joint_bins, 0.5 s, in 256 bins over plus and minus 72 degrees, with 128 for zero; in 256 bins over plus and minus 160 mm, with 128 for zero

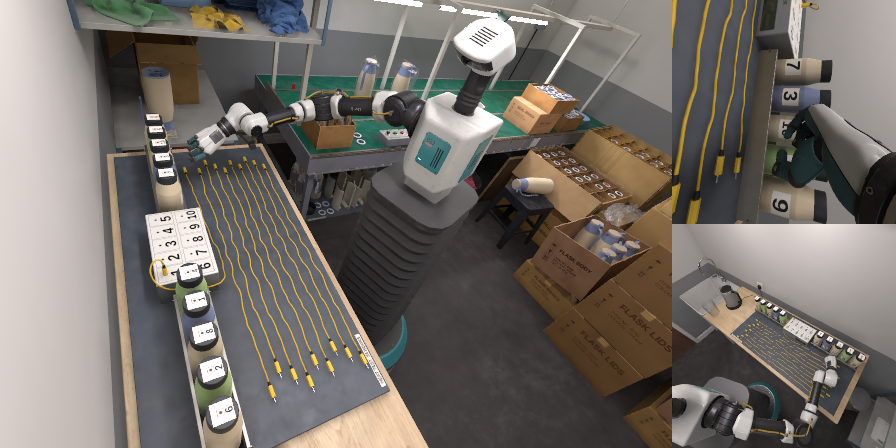R joints -2 66 85 63 -26 -52, 500 -639 115, 46 -55 -69, 81 58 9, 9, tips 17 30 106, 18 64 108, 6 43 74, -10 40 66, -21 39 60. Torso joints 427. Base. Camera 994 313 870, -62 -39 -68, -67 71 21

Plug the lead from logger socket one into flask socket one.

160 112 91 127 107 103 23 128 128 128 128 128 128 128 128 128 128 128 128 128 128 128 128 128 128 128
